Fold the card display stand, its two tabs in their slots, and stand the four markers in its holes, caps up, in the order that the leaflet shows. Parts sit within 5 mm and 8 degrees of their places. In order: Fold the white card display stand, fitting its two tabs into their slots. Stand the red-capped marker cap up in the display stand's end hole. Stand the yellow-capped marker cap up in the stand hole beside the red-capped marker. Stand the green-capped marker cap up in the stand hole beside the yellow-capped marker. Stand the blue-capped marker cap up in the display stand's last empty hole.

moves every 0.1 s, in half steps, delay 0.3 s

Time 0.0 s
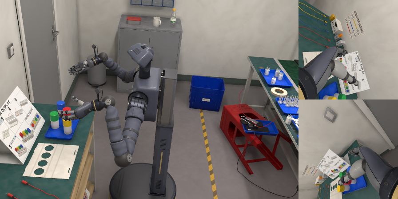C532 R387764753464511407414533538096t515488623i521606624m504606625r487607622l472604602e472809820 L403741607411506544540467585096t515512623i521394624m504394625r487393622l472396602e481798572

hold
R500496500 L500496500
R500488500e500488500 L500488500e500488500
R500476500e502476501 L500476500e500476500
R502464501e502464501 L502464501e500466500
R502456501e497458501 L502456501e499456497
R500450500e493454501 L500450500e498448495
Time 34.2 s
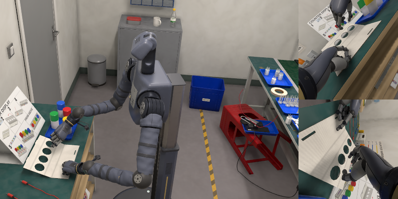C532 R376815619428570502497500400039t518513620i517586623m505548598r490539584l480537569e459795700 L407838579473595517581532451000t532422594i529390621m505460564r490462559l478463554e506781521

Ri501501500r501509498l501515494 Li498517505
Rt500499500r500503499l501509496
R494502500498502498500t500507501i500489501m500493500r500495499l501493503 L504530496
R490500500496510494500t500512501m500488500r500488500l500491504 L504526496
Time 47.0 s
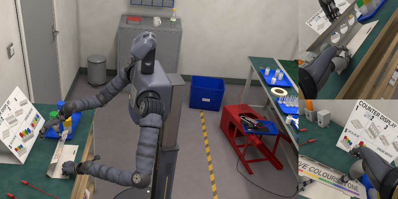C532 R377804612500598479400500501091t516491624i521597626m503597625r487597622l472598606e436783690 L407837578475596516581530449000t533422595i529389621m505460564r490462559l478463554e505779520

R512522500500500496500t499497499i500502500m500503500l500502499 L524476511i499507502
R512522500502500496500t499500500 L545480523498496498500i500498500
R510526500502500494500t500502500r500501500 L555494528i501493498
R510528500500500494500t500503501i500501500 L553508529500500500500i501492498
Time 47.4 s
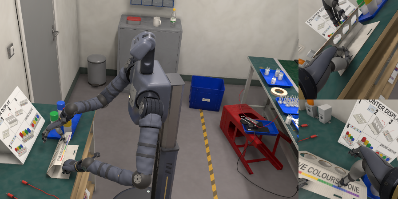C532 R380808612504598479400504502096t515483621i521602625m504603626r488604622l472602603e439785690 L408834578477596514583527451000t533422595i528398624m505460564r490462559l478463554e506780520

R506520502500500496500t500505501 L535512519
Rt499506502 L512506508i500498499
R498504500t499506502
Rt499506503
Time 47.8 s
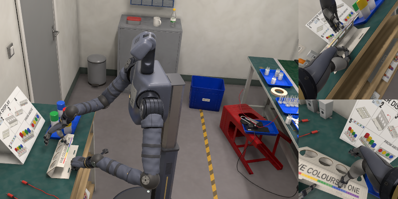C532 R383813611509597479400509502096t515483621i521604625m504604626r488605622l472603603e440786690 L419834584477597513583526451000t533422595i529391622m505460564r490462559l478463554e516782522

Rt499506503
Rt499506502
Rt499506502
L500502500
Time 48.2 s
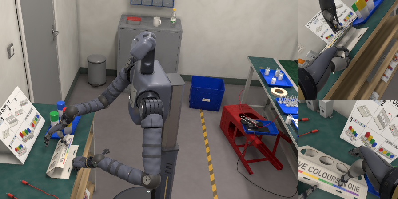C532 R383813611509597479400510501096t515487622i521604625m504604626r488605622l472603603e441786690 L420834584477597513583526451000t533422595i529390621m505460564r490462559l478463554e517783523

hold
hold
hold
R500516500500500496500 L500512500
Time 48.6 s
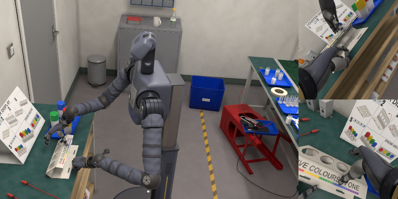C532 R383813611509597479400510501096t515489624i521604625m504604626r488605622l472603603e441786690 L420834584477597513583526451000t533422595i529390621m505460564r490462559l478463554e517783523

R504532500500500492500 L500524500
R504538500500500490500 L500528500
R506538500500500492500 L500528498
R506536500500500494500 L502528498
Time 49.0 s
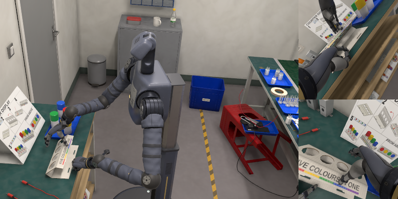C532 R383815611512597479401512501096t515489624i521604625m504604626r488605622l472603603e441786689 L420836584477597513583526451000t533422595i529390621m505460564r490462559l478463554e517783523

R506536500500500496500i500501500m500501500 L500528498
R504530502 L498526500i500504502
R506526502i500499500m500500499e508506508
R510518502500500506500t500503501i500501500e510506512
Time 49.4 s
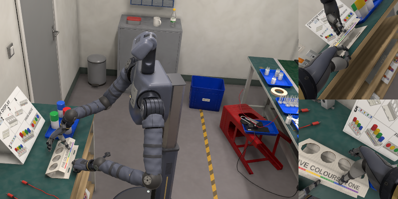C532 R386822611518596479402519501096t514490624i521604625m504604626r488605622l472603603e443787689 L420838584475595515582530452000t533422595i529385619m505460564r490462559l478463554e518783524

R514512502500500510500i500498500m500497500r500497500l500497502 L496522502i500507503
R518506502500500516500t500501500i500498499m500494500r500496500
R518504499501500518500i500502500m500494501r500496500l500497502 Li499508504
R516502500500500516500t500499500m500494500r500496500l500497501 Li499508504
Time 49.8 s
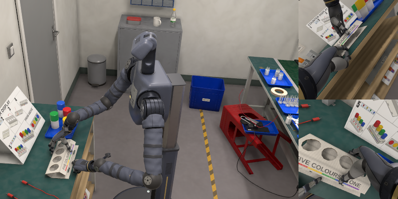C532 R389825611516596479401517501096t515491624i521602626m504604625r488605622l472603603e445789690 L420838584473595516582531452000t533422595i529384618m505460564r490462559l478463554e518783524

R512500500498500512500t500511502i500493502m500498500r500499500l500499501 Li499509504
R510500500498500508500t501523504i499486504m500495501r500498500l500499501 Li499512505
R510500498500500506500t501533503i499481504m500492501r500496501l500498501 L500522500i499512505
R510504498500500504500t501529502i499480504m500490500r500494501l500498501 Li499513505
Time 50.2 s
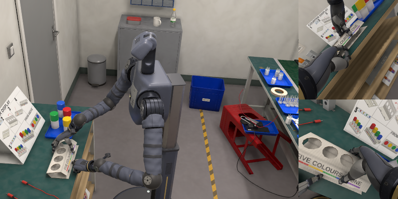C532 R392825611504598480400505501096t515491624i521605624m504600625r488601622l473599605e449791693 L420838584473595517582532452000t533422595i529385619m505460564r490462559l478463554e518783524

R512506498500500502500t501523501i499480504m500490500r500493501l500497501 Li499514505
R512506498500500502500
R512506498l499497502 Li498514505
R512506498m501491500r500495501l499499501 Li498515505
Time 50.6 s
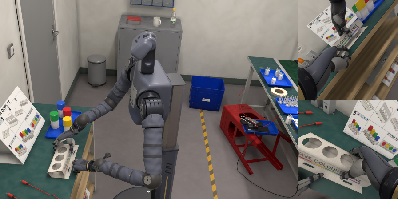C532 R393824612500598479400500501082t515504627i521602625m504599625r488600622l473599605e451792694 L420838584473595517582532452000t533422595i529387620m505460564r490462559l478463554e518783523

R510506498
L500526498i499515505
Li499516505
R504506498
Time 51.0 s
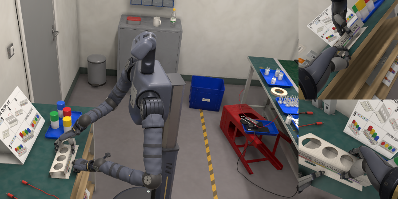C532 R395824611498598479400498501080t515504627i521601626m504599625r488599622l472597606e452792695 L420838585473595517582532452000t533422595i529388621m505460564r490462559l478463554e518783524

Li498516505
hold
Li498516505
R504510498500500502500 Li498517505
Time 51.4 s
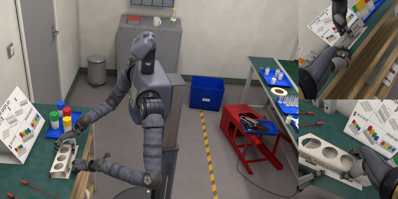C532 R396824611498598479400498501080t515504627i521600626m504599625r488599622l472596606e453793695 L419838585473595517582532452000t533422595i529389621m505460564r490462559l478463554e518783524

R508512498500500510500
R510514498500500514500
R508516498500500514500
R506516498500502514500 Li498517505
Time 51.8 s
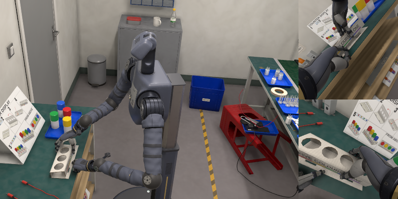C532 R396825612495598479400495501080t515504627i521600626m504598625r488599622l472596607e453793695 L419838585473595517582532452000t533422595i529389621m505460564r490462559l478463554e518783524

R504516498500500514500
R502516498500500510500 Li498518505
R500514498500500504500
R498514498
